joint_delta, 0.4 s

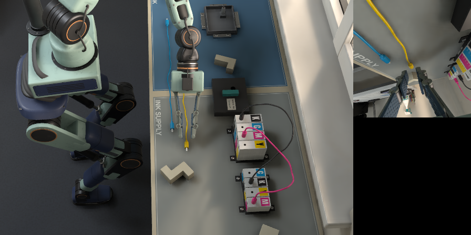R joints -34 50 -62 129 -20 18 -75, 345 -320 47, -13 -74 -66, 99 -17 0, 24. Torso joints 245. Base. Camera 196 -1036 1275, 9 53 -84, 99 -16 0

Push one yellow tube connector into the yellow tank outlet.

R524531517504501457509500 B500500500
